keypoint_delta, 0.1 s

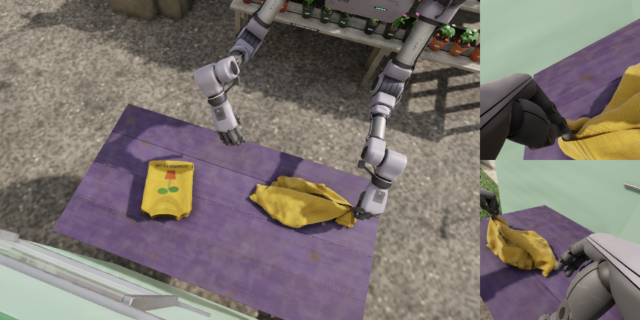R 12 940 538, 41 91 3, 11 -1 -99, 64, tips 15 7 124, 24 87 126, 5 87 125, -14 87 122, -37 87 109. L 428 1068 281, -21 97 -12, 25 17 95, 0, tips 10 -52 121, 20 -39 121, 5 -55 129, -11 -47 122, -28 -49 110. Base. Camera 1138, 1 91 41, 100 -1 0

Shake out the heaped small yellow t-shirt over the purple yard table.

R531514484488505498493505508t500506500i500498500m500498500r500497500l501496501 L493507491501501507496500499t510471482i499511494m500520489r500499500l500499500
